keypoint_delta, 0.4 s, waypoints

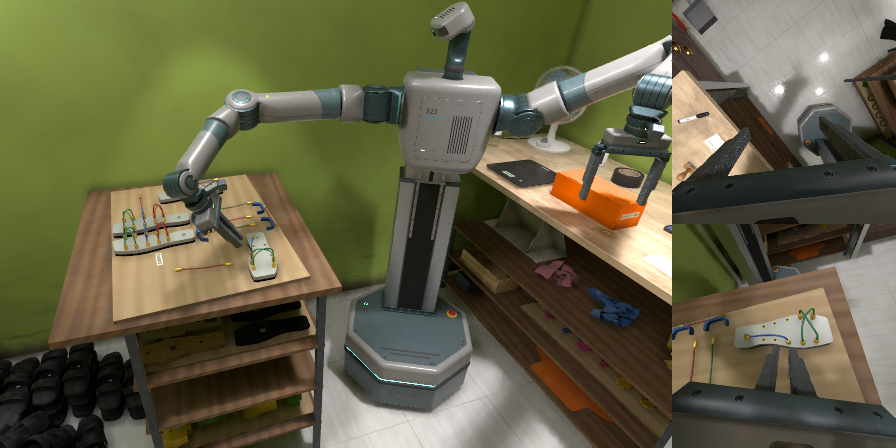R -266 728 1120, 47 84 28, 11 25 -96, 18. L 711 462 974, 0 100 0, -99 0 12, 128. Base. Camera 833, 2 51 86, 100 -4 0

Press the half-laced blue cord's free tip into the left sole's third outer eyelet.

R500495496500481528484499536 L501500500499501500499501500 B500500500
